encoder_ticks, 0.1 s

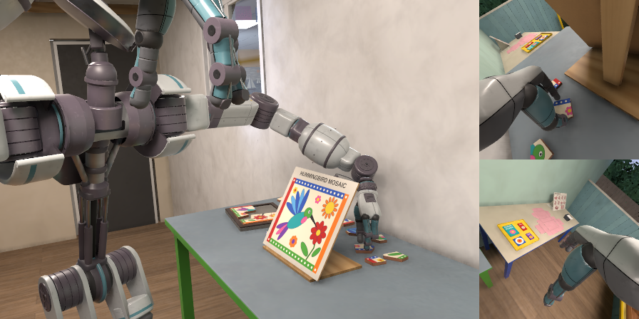R joints 107 54 -56 113 -107 101 -129, 648 -244 546, 0 0 -100, 100 0 0, 119, tips 21 -14 152, 30 130 154, 6 130 155. L joints 106 97 -122 87 138 -52 -82, 420 681 33, -7 -9 -99, -69 72 -1, 25, tips 21 -26 153, 22 -89 155, 9 -54 93. Torso joints 531. Base. Camera 969 -515 538, -66 73 -16, 75 66 -6
3267,2662,1412,3328,834,3201,579,119,21,-14,152,30,130,154,6,130,155,3258,3154,661,3034,3614,1461,1113,25,21,-26,153,22,-89,155,9,-54,93,531,0,0,2048

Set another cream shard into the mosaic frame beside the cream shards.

3267,2662,1412,3329,834,3201,579,119,21,-14,152,30,130,154,6,130,155,3255,3150,655,3031,3622,1468,1105,25,21,-26,153,22,-89,155,9,-55,92,531,0,0,2048
